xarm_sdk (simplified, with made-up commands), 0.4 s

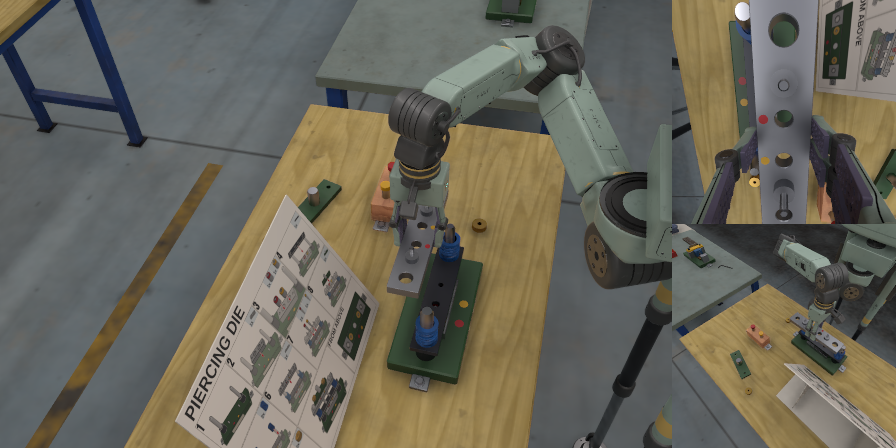R 558 27 193, -1 1 -100, 100 -1 -1, 52. Base. Camera 392 777 1048, 27 -63 -73, -95 -30 -8
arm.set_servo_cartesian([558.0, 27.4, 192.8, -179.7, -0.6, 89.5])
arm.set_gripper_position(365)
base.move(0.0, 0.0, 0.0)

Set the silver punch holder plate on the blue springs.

arm.set_servo_cartesian([521.4, 52.0, 185.2, -180.2, -0.9, 89.6])
arm.set_gripper_position(297)
base.move(-0.2, -0.1, 0.0)
